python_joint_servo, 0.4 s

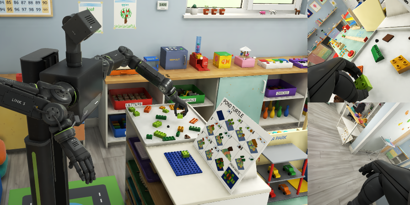R joints 56 139 -60 144 83 -44 46, 277 -441 272, -1 0 -100, 92 -39 0, 81, tips 13 -10 103, 18 89 104, 3 90 105, -11 90 102, -24 88 86. L joints 74 89 -102 95 60 -29 42, 452 531 59, 0 0 -100, -96 -27 0, 27, tips 12 -19 104, 20 -59 105, 5 -59 105, -8 -34 48, -18 -34 44. Torso joints 688. Base. Camera 675 -1260 910, -19 90 -40, 97 23 5
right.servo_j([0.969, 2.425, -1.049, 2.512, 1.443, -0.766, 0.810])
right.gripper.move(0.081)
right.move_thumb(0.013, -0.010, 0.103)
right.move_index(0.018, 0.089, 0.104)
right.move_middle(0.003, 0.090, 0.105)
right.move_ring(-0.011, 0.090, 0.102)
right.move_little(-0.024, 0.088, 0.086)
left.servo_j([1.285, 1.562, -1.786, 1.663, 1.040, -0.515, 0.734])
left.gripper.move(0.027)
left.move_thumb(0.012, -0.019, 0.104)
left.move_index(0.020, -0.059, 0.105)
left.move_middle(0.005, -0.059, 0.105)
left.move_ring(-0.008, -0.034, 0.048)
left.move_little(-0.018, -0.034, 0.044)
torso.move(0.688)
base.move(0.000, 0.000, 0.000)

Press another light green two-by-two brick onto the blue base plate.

left.servo_j([1.286, 1.572, -1.783, 1.694, 1.041, -0.517, 0.715])
left.gripper.move(0.011)
left.move_thumb(0.015, -0.051, 0.092)
left.move_index(0.018, -0.043, 0.101)
left.move_middle(0.005, -0.043, 0.098)
left.move_ring(-0.008, -0.035, 0.047)
